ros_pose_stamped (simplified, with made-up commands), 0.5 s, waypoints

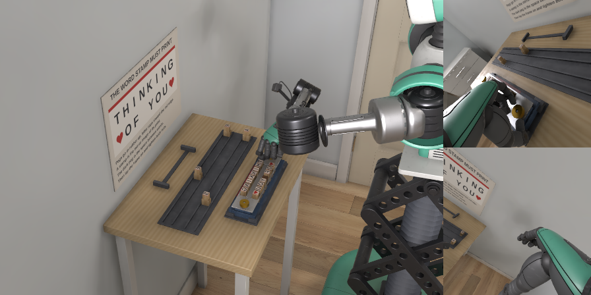R 442 -179 1278, 0 0 -100, 100 0 0, 96, tips 15 -12 123, 21 106 124, 4 106 125, -13 107 122, -28 104 102. L 425 114 875, 1 3 -100, -47 -88 -3, 18, tips 17 -24 107, 17 -70 108, 6 -43 74, -10 -40 66, -21 -39 60. Base. Camera 45 1426 1939, 30 -74 -60, -92 -38 0
right_pose: {position: {x: 0.4415, y: -0.1791, z: 1.2776}, orientation: {x: -0.707, y: -0.707, z: -0.001, w: 0.001}}
right_gripper: {position: 0.0960}
right_thumb: {thumb_x: 0.0150, thumb_y: -0.0120, thumb_z: 0.1231}
right_index: {index_x: 0.0211, index_y: 0.1056, index_z: 0.1242}
right_middle: {middle_x: 0.0040, middle_y: 0.1063, middle_z: 0.1253}
right_ring: {ring_x: -0.0125, ring_y: 0.1067, ring_z: 0.1216}
right_little: {little_x: -0.0281, little_y: 0.1044, little_z: 0.1022}
left_pose: {position: {x: 0.4249, y: 0.1137, z: 0.8753}, orientation: {x: -0.970, y: 0.242, z: -0.001, w: 0.016}}
left_gripper: {position: 0.0179}
left_thumb: {thumb_x: 0.0174, thumb_y: -0.0237, thumb_z: 0.1066}
left_index: {index_x: 0.0169, index_y: -0.0697, index_z: 0.1078}
left_middle: {middle_x: 0.0062, middle_y: -0.0435, middle_z: 0.0741}
left_ring: {ring_x: -0.0096, ring_y: -0.0405, ring_z: 0.0657}
left_little: {little_x: -0.0211, little_y: -0.0388, little_z: 0.0599}
base: {forward: 0.0000, left: 0.0000, turn_left: 0.000}

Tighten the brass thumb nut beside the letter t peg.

right_pose: {position: {x: 0.4416, y: -0.1789, z: 1.2777}, orientation: {x: -0.707, y: -0.707, z: -0.001, w: 0.000}}
left_pose: {position: {x: 0.4248, y: 0.1142, z: 0.8747}, orientation: {x: -0.970, y: 0.241, z: -0.001, w: 0.015}}
left_gripper: {position: 0.0000}
left_thumb: {thumb_x: 0.0178, thumb_y: -0.0352, thumb_z: 0.1029}
left_index: {index_x: 0.0189, index_y: -0.0589, index_z: 0.1039}
left_middle: {middle_x: 0.0062, middle_y: -0.0435, middle_z: 0.0716}
left_ring: {ring_x: -0.0096, ring_y: -0.0405, ring_z: 0.0632}
left_little: {little_x: -0.0211, little_y: -0.0393, little_z: 0.0574}
base: {forward: -0.0002, left: 0.0001, turn_left: 0.000}
